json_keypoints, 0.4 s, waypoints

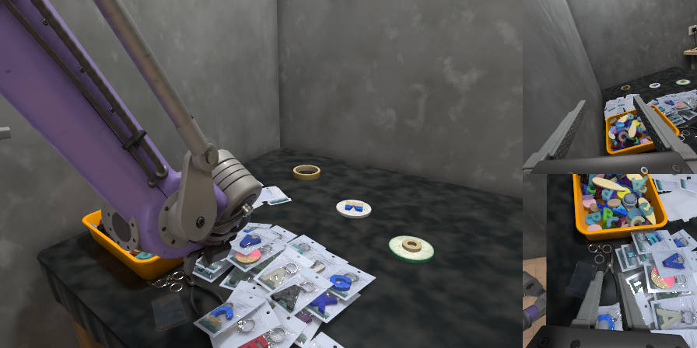R 317 -317 78, 49 28 -83, 49 -87 0, 23. L 428 12 323, 66 -75 -8, -75 -63 -21, 80. Camera -191 -403 451, 92 -6 -38, -8 -100 -4
{"right": {"points": [259.0, -350.1, 177.3, 306.7, -298.0, 77.9, 328.1, -335.6, 77.9]}, "left": {"points": [349.5, 102.5, 333.2, 390.8, -19.1, 312.7, 465.6, 44.0, 333.7]}}

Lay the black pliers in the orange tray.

{"right": {"points": [295.3, -329.2, 115.2, 343.0, -277.1, 15.8, 364.4, -314.7, 15.7]}, "left": {"points": [349.6, 102.4, 333.1, 391.0, -19.1, 312.7, 465.7, 43.9, 333.7]}}
